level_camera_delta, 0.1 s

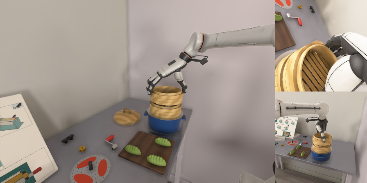R 163 211 683, 3 97 24, -100 3 -1, 136, tips 22 -29 167, 31 163 167, 6 163 171, -17 159 167, -40 154 141. Base. Camera 428, 0 29 96, 100 0 0

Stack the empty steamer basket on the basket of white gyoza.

R500502499t497505500i499493503m501488503r501497501 B500500500
